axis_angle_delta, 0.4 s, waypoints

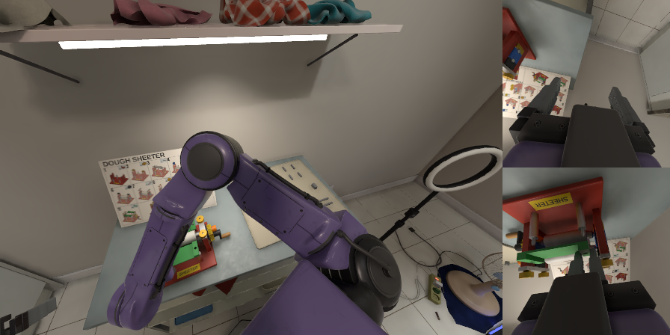R 458 17 137, 65 -24 -72, 34 94 0, 15. L 510 296 205, 54 -19 -82, 34 94 0, 94. Base. Head -42 42. Camera 113 -56 717, 55 -50 -67, -67 -74 0

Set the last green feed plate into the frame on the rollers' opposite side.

right position: 0.0 0.0 -1.8; rotation: 0.69 -0.45 0.57 0.2; gripper: 0.0
left position: 0.0 -0.1 0.1; rotation: 0.39 -0.74 -0.56 0.4
base: 0.0 0.0 0.0
head: 0.1 0.0
